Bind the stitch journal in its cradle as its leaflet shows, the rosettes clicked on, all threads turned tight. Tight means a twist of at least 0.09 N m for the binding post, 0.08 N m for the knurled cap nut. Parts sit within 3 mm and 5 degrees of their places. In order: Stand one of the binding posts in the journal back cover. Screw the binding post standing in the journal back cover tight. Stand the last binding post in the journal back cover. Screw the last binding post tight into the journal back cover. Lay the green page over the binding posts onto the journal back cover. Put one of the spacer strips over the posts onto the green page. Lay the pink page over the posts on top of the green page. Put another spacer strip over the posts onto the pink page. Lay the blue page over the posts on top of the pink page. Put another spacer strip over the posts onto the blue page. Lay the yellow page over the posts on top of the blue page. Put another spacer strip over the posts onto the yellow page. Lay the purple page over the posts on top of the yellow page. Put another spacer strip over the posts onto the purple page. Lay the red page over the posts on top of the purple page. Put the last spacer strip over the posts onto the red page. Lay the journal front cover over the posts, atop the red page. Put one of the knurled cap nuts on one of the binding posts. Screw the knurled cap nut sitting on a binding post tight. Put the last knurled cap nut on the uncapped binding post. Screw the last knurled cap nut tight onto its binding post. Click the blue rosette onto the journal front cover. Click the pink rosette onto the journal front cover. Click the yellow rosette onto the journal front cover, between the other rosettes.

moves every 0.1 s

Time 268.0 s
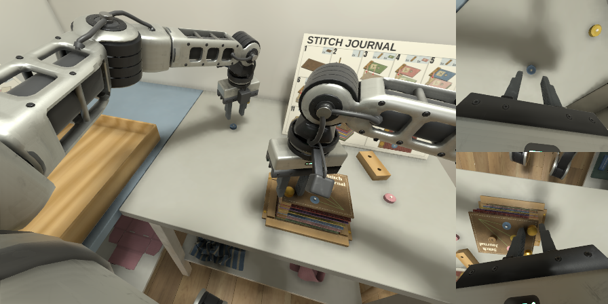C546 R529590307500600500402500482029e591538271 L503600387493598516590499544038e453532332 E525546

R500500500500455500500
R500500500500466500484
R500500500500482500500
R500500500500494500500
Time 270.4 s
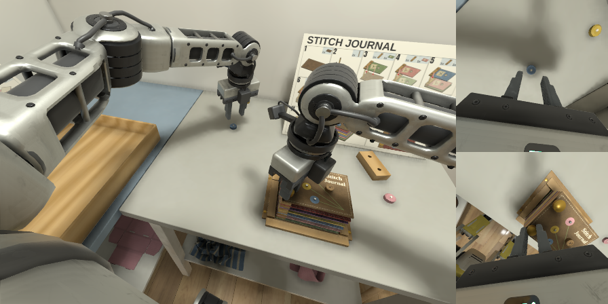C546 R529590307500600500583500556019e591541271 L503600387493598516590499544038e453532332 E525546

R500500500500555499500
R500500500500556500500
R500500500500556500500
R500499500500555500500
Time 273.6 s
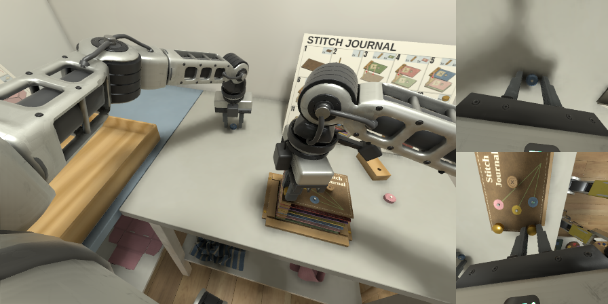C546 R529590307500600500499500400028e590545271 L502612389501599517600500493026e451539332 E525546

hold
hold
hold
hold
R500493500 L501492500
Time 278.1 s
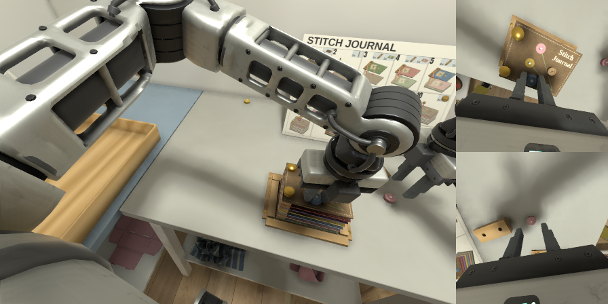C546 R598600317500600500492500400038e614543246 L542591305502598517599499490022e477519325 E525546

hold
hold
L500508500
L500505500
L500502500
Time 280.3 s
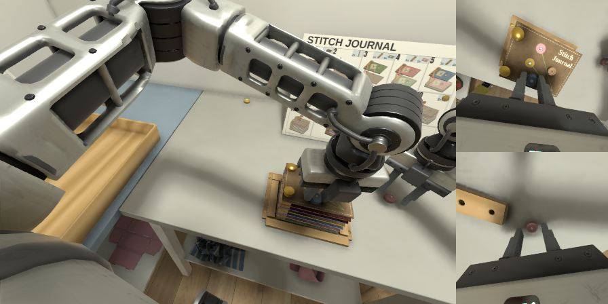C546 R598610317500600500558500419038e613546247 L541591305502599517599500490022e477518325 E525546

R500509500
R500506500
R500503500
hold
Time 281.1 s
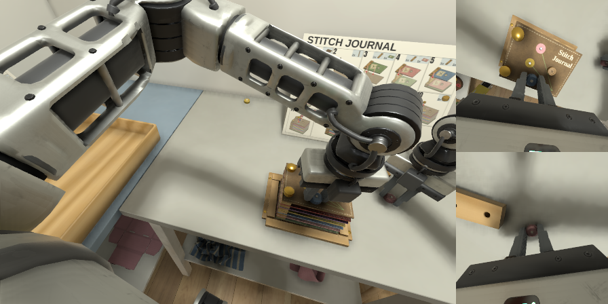C546 R598613317500600500558500418022e612547247 L541591305502599516599500490022e477518325 E525546

hold
hold
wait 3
R500494500 L500493500
R499485500 L499484501500501500500
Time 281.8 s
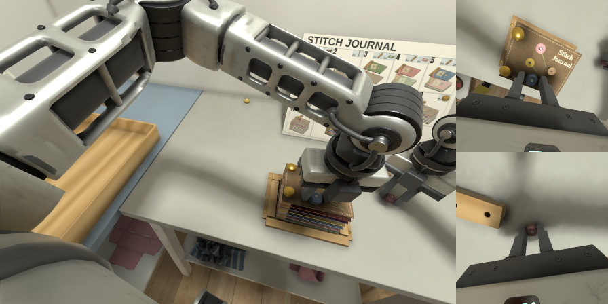C546 R598612317500600500558500418022e612547247 L541590305502599516599500490031e477518325 E525546

R493473501500498500500 L494473507500507500500
R484465502500495500500 L487467515499516501500
R469465504500491500500e496483511 L477476527498530501500
R456470505500488500500 L468490537498542501507
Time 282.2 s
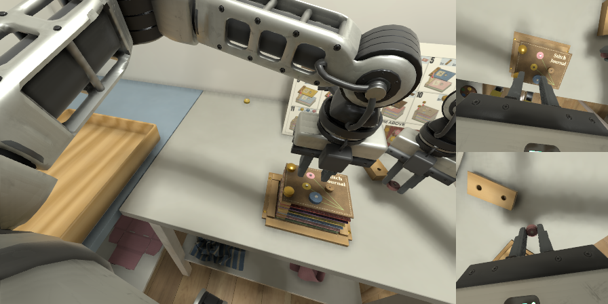C546 R591598317500600500564500423022e612541249 L536578312505599514594500465031e466514328 E525546

R450475506500487500500 L463499541498547501500
R450477505499487500500 L463501541498548502500
R452479505499487501500 L464501541499547503500
R455481505500487501500 L464502541499547503500
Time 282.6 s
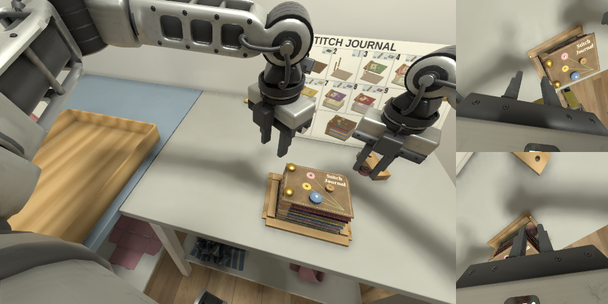C546 R570588320500600500578500437022e606537258 L520578330510599505550500413038e443520331 E525546

R462484504500489500500 L463502541500547503500
R469487503500492500500 L463501541500547503500e473506496
R478491502500495500500 L463501541500547503500e479505496
R486494502500496500500 L463501541501547503500e482505496
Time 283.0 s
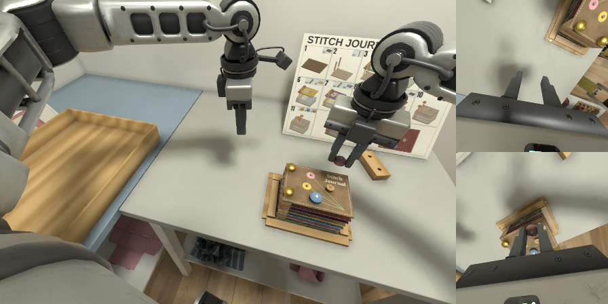C546 R556582321501600500585499448022e600534265 L504579347507600498482500402038e431523330 E525546

R493496501 L462502542502548503500e487505497
L461502544502549503500e491505498
R500500500500500501500 L462501543502548502500e492505498
L464501541503546502500e495503499
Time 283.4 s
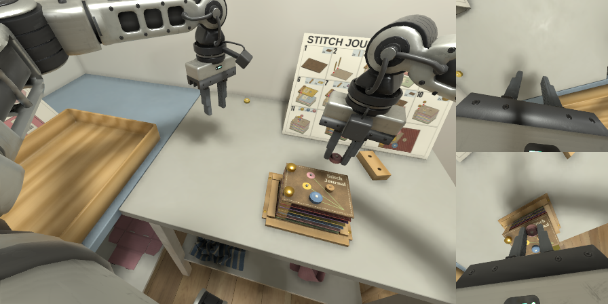C546 R554581321500600500586500449022e599534265 L487579366502600497422500437038e426525328 E525546

L468501536503541502500e497502499
L475501530502534501500e500501500
L482501522502524501500
L489500514502515500500
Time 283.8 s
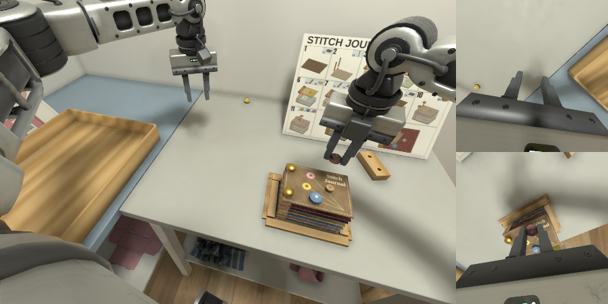C546 R554581321500600500586500449022e599534265 L476580379500600499402500482038e425526328 E525546

L494500507501508500500
hold
hold
hold
hold
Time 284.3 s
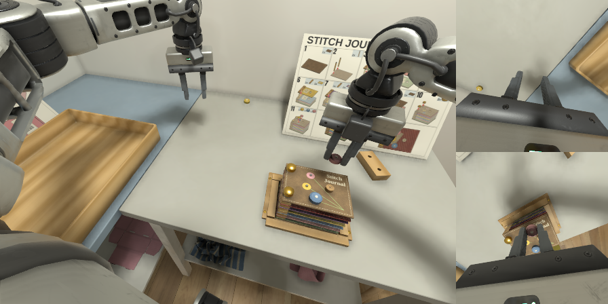C546 R554581321500600500586500449022e599534265 L474580381500600500401500489038e425527328 E525546

hold
L501500501
hold
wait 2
B500500495
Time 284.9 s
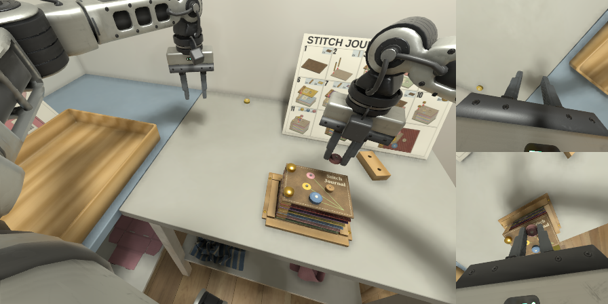C546 R554581321500600500586500449022e599534265 L475580381500600500401500489038e425527328 E525546

B500500482
L501499499 B500500465
L502499499500501500500 B500500449
R502500499 L502499500 B500500439
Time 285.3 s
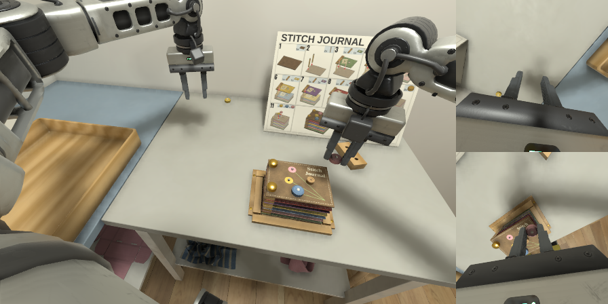C546 R558578318500600500585500447022e600531263 L480577379500600500400500492038e427523326 E525546

B500500435
L501500500 B500500435
B500500441
B500500452
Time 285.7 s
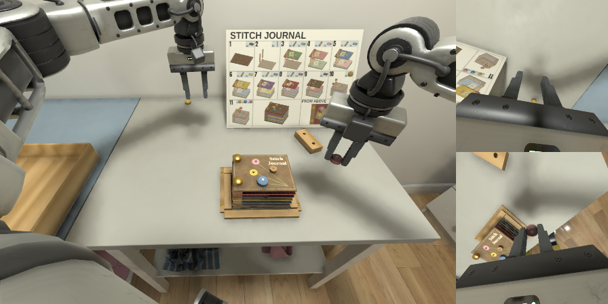C546 R559579315500600500586500448022e603532260 L481577376500600500400500492038e429524323 E525546

R499500500 B500500467
L498501500 B500500485
R498500501500500499500 L497500500
hold
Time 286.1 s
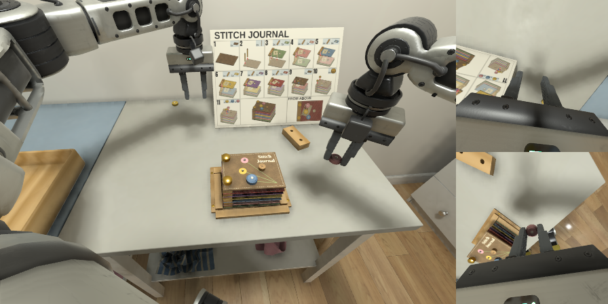C546 R555577321500600500587500451022e601530265 L475576379500600500401500488038e427522325 E525546

hold
L501500500
hold
hold
R494498501500498500500
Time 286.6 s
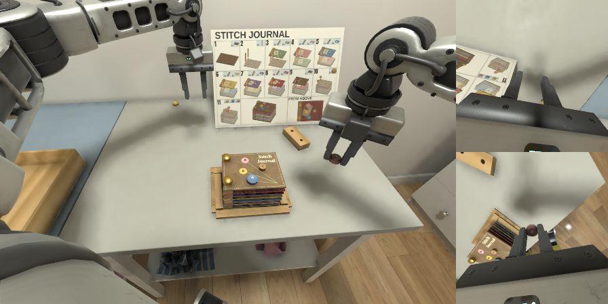C546 R556577321500600500587500451022e601530265 L475576379500600500401500488038e427522325 E525546

R485496502500496500500
R471492504500492500500
R459490505500489500500
R450492506500486500500
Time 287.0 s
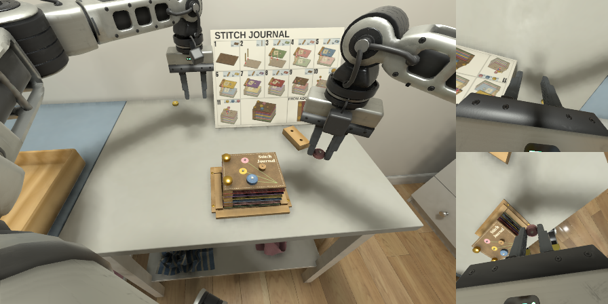C546 R544574322500600500592500461022e594528271 L475576379500600500401500488038e427522325 E525546

R445497507500485500500
R447508507500485501500
R452517507501487501500
R461519505501489501500
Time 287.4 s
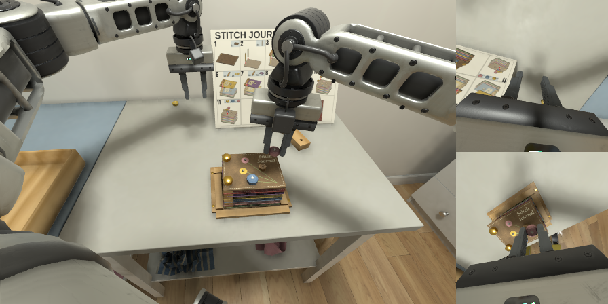C546 R522577325500600500598500481022e577529279 L475576379500600500401500488038e427522325 E525546

R470516504500492500500
R480512503500495500500
R488507502501496500500
R495503500
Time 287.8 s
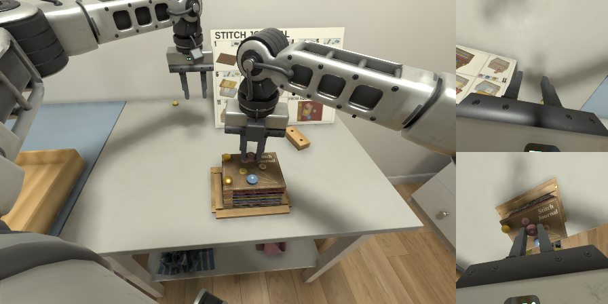C546 R512582326500600500600500491022e569531282 L475576379500600500401500488038e427522325 E525546

hold
R500500500
hold
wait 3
R498502505499500500500
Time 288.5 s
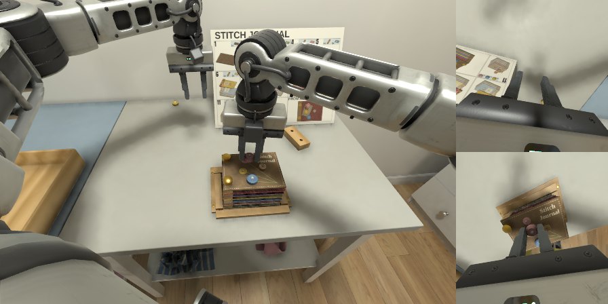C546 R511582326500600500600500491022e569531282 L475576379500600500401500488038e427522325 E525546

R495503509
R495506508
R497507505
R499507503
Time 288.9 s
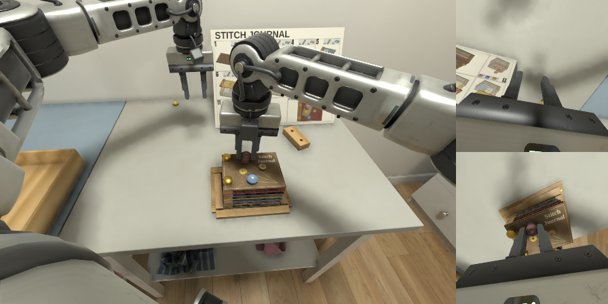C546 R510585329500600499600500491022e565532283 L475576379500600500401500488038e427522325 E525546

R499506501
R499505500
R500504500
R500504500
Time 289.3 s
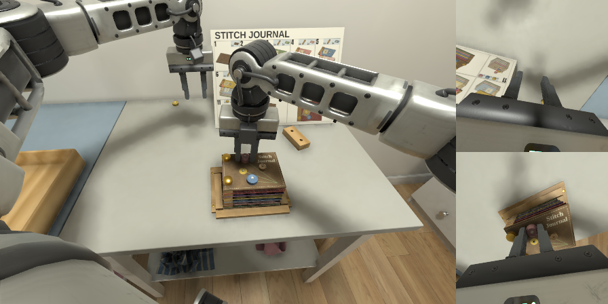C546 R509587329500600500600500491022e564533283 L475576379500600500401500488038e427522325 E525546

R500504500
R500506500
R500508500
R500510500
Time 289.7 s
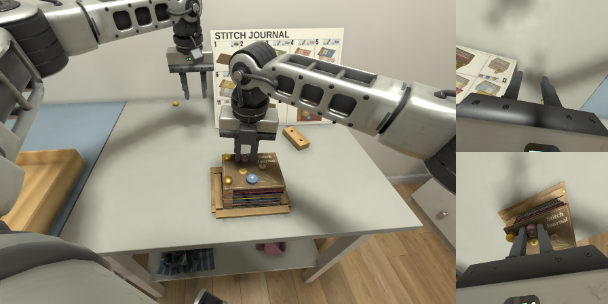C546 R509587329500600500600500491022e564533283 L475575379500600500401500488038e427522326 E525546

R500511499
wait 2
R500508500
R500505500
R500502500
R500499500
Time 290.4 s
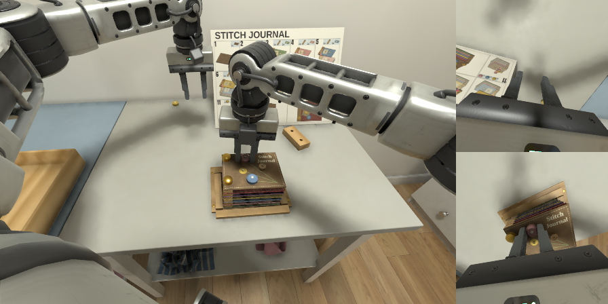C546 R509587329500600500600500491022e564533283 L475576379500600500401500488038e427522325 E525546

hold
hold
hold
R500500500500500501510
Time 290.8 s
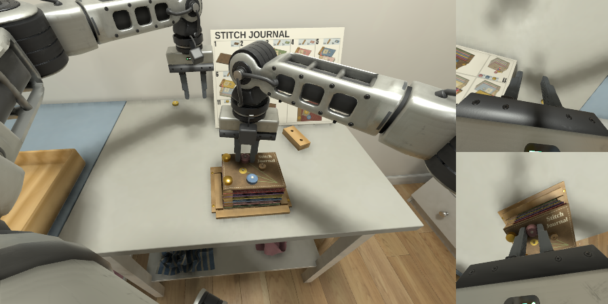C546 R509587329500600500600500491028e564533283 L475575379500600500401500488038e427522325 E525546

R500500500500500500509
R500500500500500500500
hold
hold
hold
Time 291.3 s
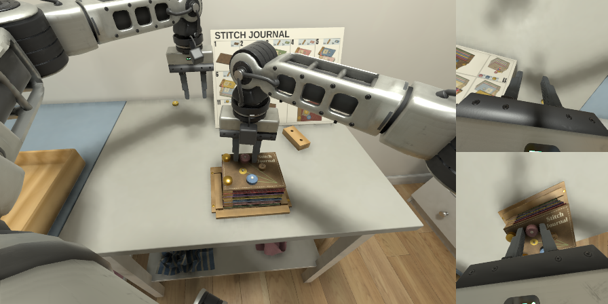C546 R509587329500600500600500491031e565533283 L475576379500600500401500488038e427522325 E525546

R500493500 L495502506503500500500
R502484499 L489505515506500501500
R508472495 L479510527510500501500
R518467491 L470514539515500501500
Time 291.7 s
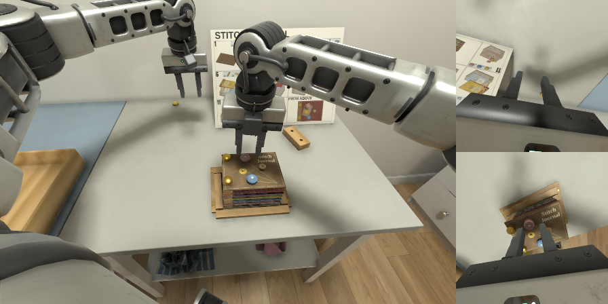C546 R512578328500600500600500491031e567530282 L469579387499599512401500489038e425523325 E525546

R533476483 L464516547519499502500
R546491475 L462516551521499502500
R553499471 L462516550521500502500
R553502470 L464517547519500502500
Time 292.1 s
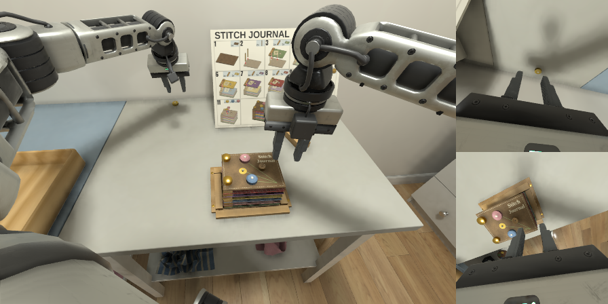C546 R532574317500600500600500491031e586527275 L452586408496592540401500488038e421528323 E525546

R553503471 L474522534514500502500
R553503471 L486526520509500501500
R552503472 L494522509
R548503473 L498515502502500500500
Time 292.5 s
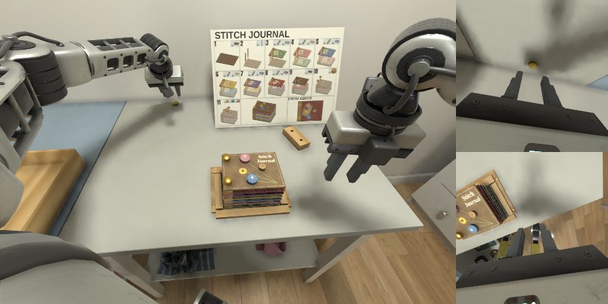C546 R554575305500600501600501491031e606529260 L446595416494587549401500488038e422533324 E525546

R541502477 L500508500
R532501482
R521501488
R513501493
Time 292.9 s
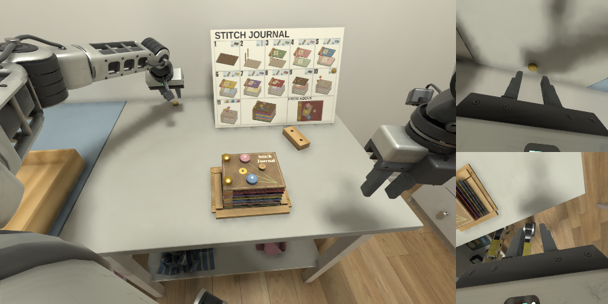C546 R566575299500600500600501491031e616530248 L446596416494587550401500488038e422534324 E525546

R506501497
hold
hold
hold
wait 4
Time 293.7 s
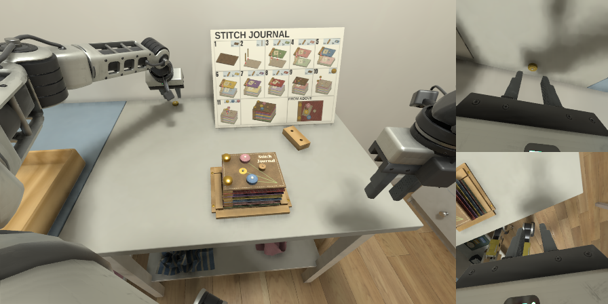C546 R567576298500600500600500491031e617530246 L446596416494587550401500488038e422534324 E525546

L499505503
L499511506
L499517510
L499520512
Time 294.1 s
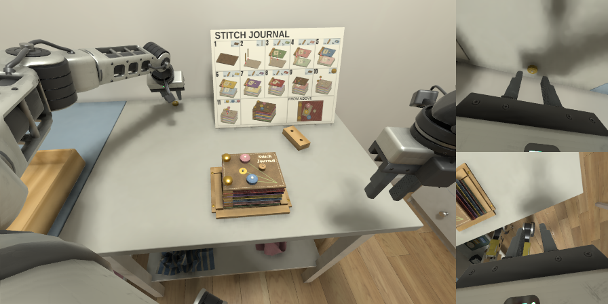C546 R567576298500600500600500491031e617530246 L446601418494587550401500488038e426537325 E525546

L499518511
L499513508500500501500
L499508505
L500505503
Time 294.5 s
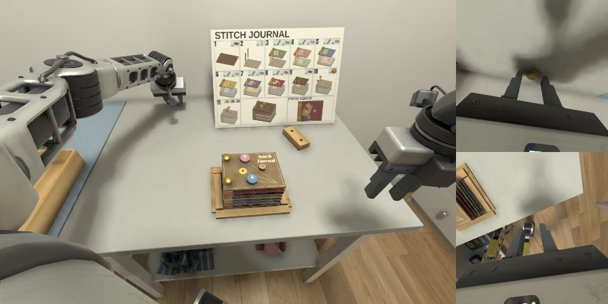C546 R567576298500600500600500491031e617530246 L445607422494587549401500488038e433541327 E525546

L500503501
hold
hold
L499499500500500500462
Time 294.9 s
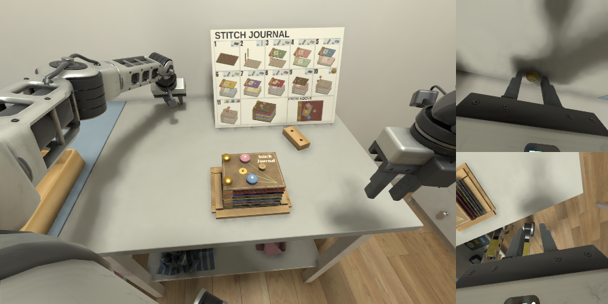C546 R567576298500600500600500491031e617530246 L445608422494587549401500488038e434542327 E525546

hold
hold
hold
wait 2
L500493500
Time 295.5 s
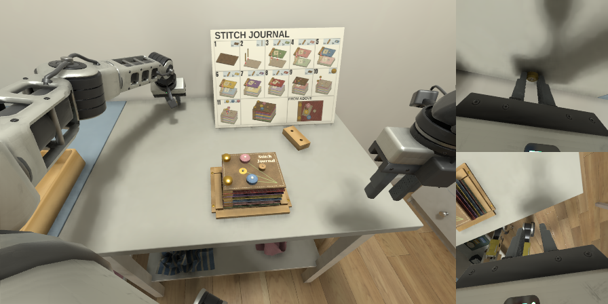C546 R567576298500600500600500491031e617530246 L445607422494587549401500488022e434542327 E525546

L501483499
L505471491
L509464480
L514468468
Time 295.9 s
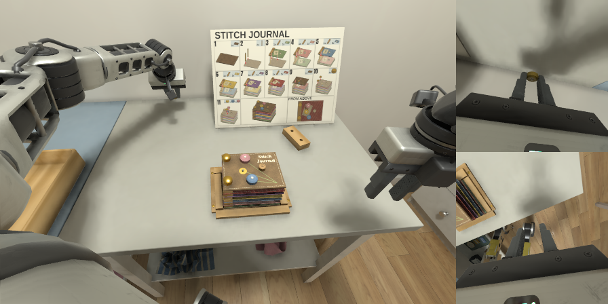C546 R567576298500600500600500491031e617530246 L447596418494586550401500488022e425535325 E525546

L519478460
Re501500500 L522483453e471484486
L524483449
L526482446499501500500
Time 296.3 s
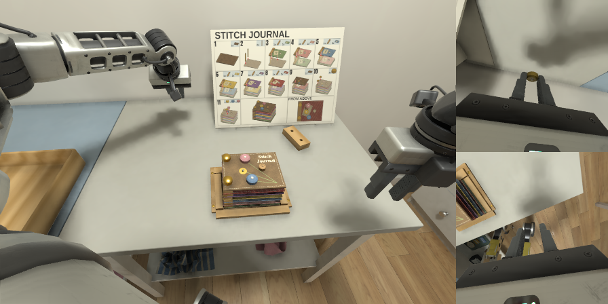C546 R567576298500600500600500491031e617530246 L457587399494586550401500488022e412528319 E525546

L526483446
L527484446
L529486446
L531488446
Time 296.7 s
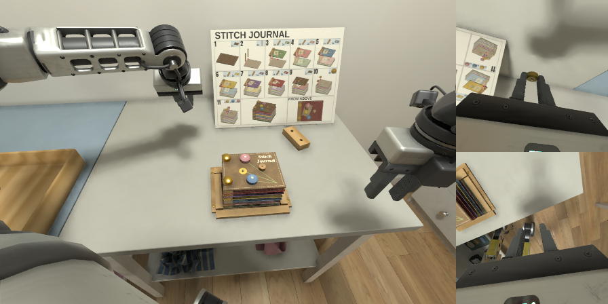C546 R567576298500600500600500491031e617530246 L469580376494586550401500489022e408525316 E525546

L532491447499501500500
L534493448e517492510
L535495448e526492514
L537498448e533493517
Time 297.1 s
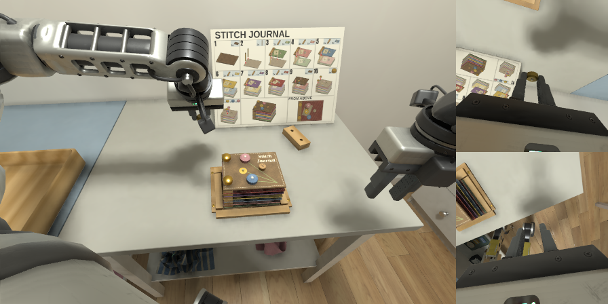C546 R567575298500600500600500491031e617530246 L483576354495586550401500490022e415522320 E525546

L538500449499501500500e539495518
L537502451e545496517
L536503452e550497515
L531506458e548498511
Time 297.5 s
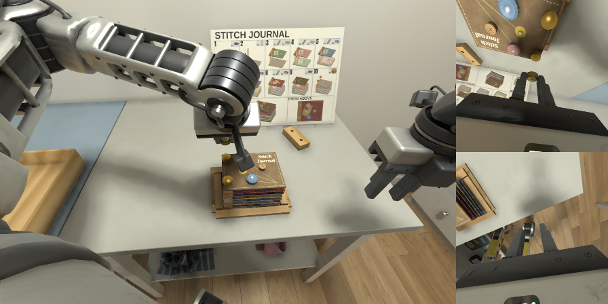C546 R567576298500600500600500491031e617530246 L499577332495587550400500491022e434521327 E525546

L525508467500501500500e543502506
L517510478
L510509488
L504507495
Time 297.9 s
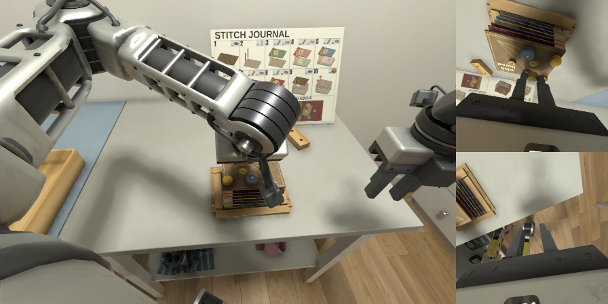C546 R567576298500600500600500491031e617530246 L507580322495586550400499491022e448522329 E525546

hold
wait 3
L500500500
hold
hold
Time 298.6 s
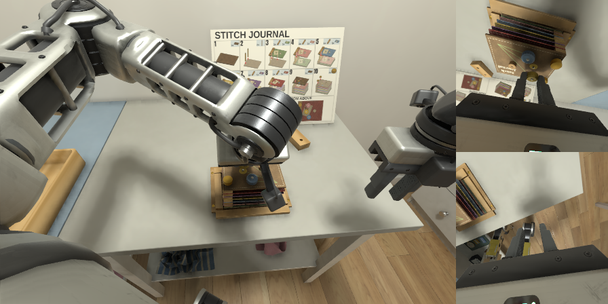C546 R567575298500600500600500491031e617530246 L508581322495587550400500492022e448523329 E525546

L500505500
L500509500
L500509500
L500508500
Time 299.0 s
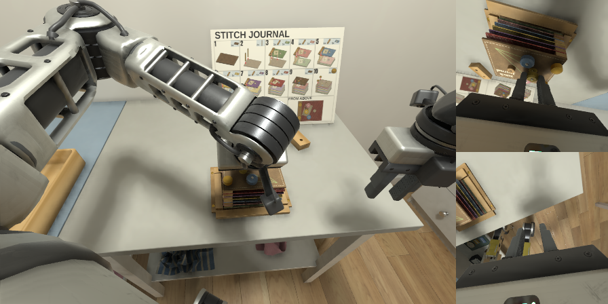C546 R567575298500600500600500491031e617530246 L508584322495587550400500492022e449524329 E525546

L500506500
L500505500
L500504500
L500504500
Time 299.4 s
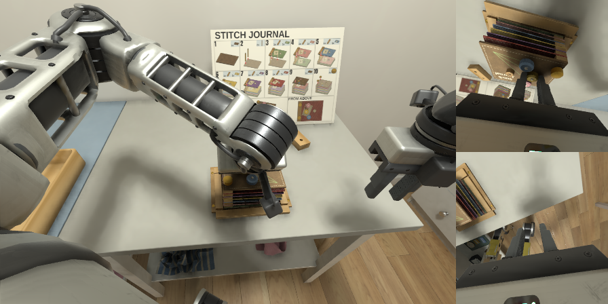C546 R567575298500600500600500491031e617530246 L508586322496586550400500492022e449525330 E525546

L500506500
L500508500
L500510500
L500511500
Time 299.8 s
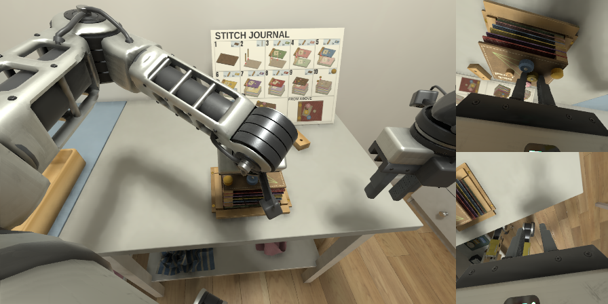C546 R567576298500600500600500491031e617530247 L508586322495586551400500491022e449526330 E525546

L500511500498500500500
hold
L500508499
L500505499
